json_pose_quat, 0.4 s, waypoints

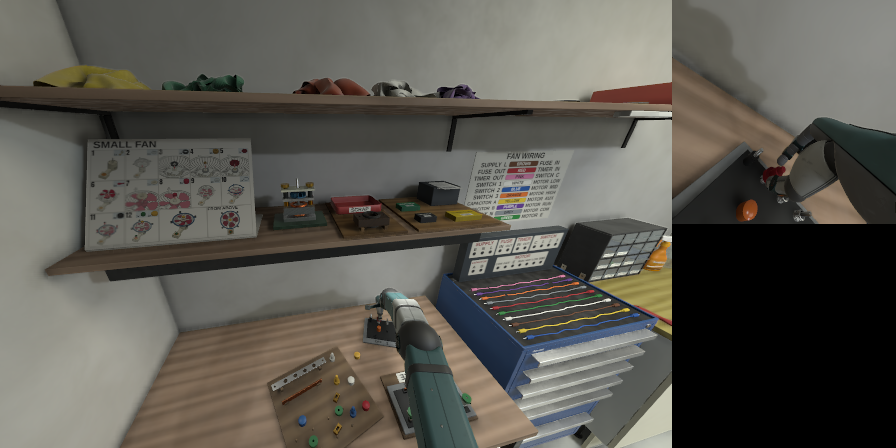R 836 -70 62, 2 0 -100, 99 -11 2, 10, tips 16 29 125, 15 64 126, 7 44 69. Base. Camera 33 169 872, 92 -4 -39, -4 -100 0
{"arm": {"position": [0.836, -0.070, 0.062], "rotation": [0.007, 0.745, 0.667, 0.006], "gripper": 0.010, "thumb": [0.016, 0.029, 0.125], "index": [0.015, 0.064, 0.126], "middle": [0.007, 0.044, 0.069]}, "base": [0.000, 0.000, 0.000]}

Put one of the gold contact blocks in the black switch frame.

{"arm": {"position": [0.831, -0.066, 0.094], "rotation": [0.010, 0.739, 0.674, 0.003], "gripper": 0.017, "thumb": [0.016, 0.023, 0.125], "index": [0.015, 0.071, 0.126], "middle": [0.007, 0.044, 0.071]}}
